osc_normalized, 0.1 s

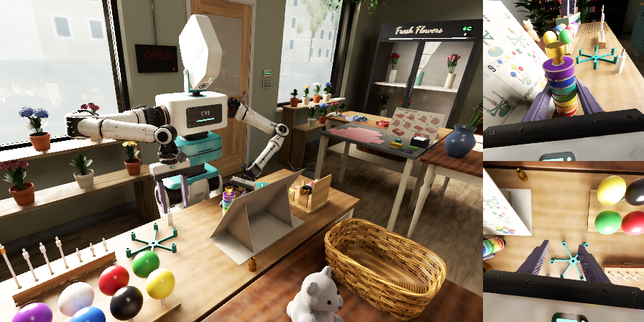R 433 -331 218, 15 -1 -99, -10 -99 0, 68. L 397 -59 89, 29 -89 -34, -95 -31 0, 54. Base. Camera 1174 -702 733, -68 63 -38, 67 74 3

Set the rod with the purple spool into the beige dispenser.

[0.000, 0.000, 0.000, 0.000, 0.000, 0.000, -0.06, 0.000, 0.000, 0.000, 0.000, 0.000, 0.000, 0.27, 0.000, 0.000, 0.000]
